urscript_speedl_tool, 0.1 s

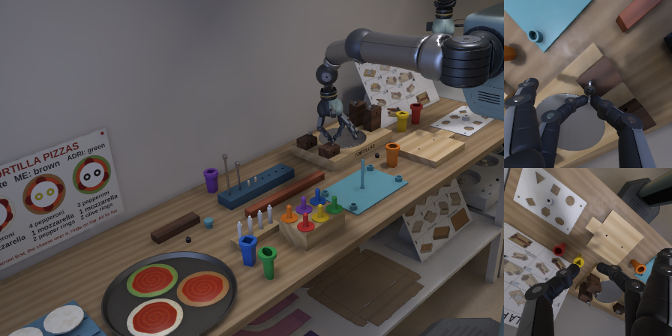R 647 627 1943, 0 100 0, -14 0 -99, 25, tips 0 -22 144, 23 101 131, 0 21 146, -23 98 133. L 231 846 1796, 7 100 -5, -100 7 6, 2, tips 0 12 144, 23 -80 145, 0 -7 146, -23 -89 140. Base. Camera 949, -4 47 88, 100 8 0

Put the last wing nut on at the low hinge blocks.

speedl(in_tool([0.000, 0.000, 0.000, 0.00, 0.00, 0.00]), a=5) # right
rq_move(202) # right
set_thumb([0.000, 0.000, 0.000]) # right
set_index([0.000, 0.000, 0.000]) # right
set_middle([0.000, 0.000, 0.000]) # right
set_ring([0.000, 0.000, 0.000]) # right
speedl(in_tool([0.000, 0.000, 0.000, 0.00, 0.00, 0.00]), a=5) # left
rq_move(224) # left
set_thumb([0.000, 0.053, 0.001]) # left
set_index([0.000, -0.074, -0.042]) # left
set_middle([0.000, -0.072, 0.000]) # left
set_ring([0.000, -0.045, -0.028]) # left
set_base([0.000, 0.000, 0.00])
